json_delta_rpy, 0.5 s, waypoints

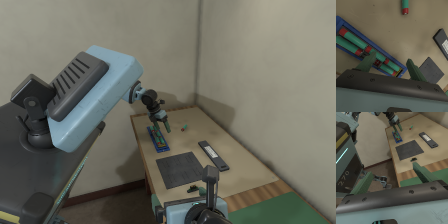R 465 -64 247, -29 82 -49, 96 27 -10, 110. L 389 533 67, 31 2 -95, 71 -67 22, 84. Base. Camera 455 -368 623, -4 90 -44, 100 3 -2

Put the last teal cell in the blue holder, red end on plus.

{"right": {"position": {"x": 0.0, "y": -0.1, "z": -0.1}}, "left": {"position": {"x": 16.9, "y": 17.5, "z": -0.3}, "rotation": {"roll": -15.4, "pitch": 2.9, "yaw": 40.9}}, "base": {"forward": 0.0, "left": -0.1, "turn_left": 0.0}}
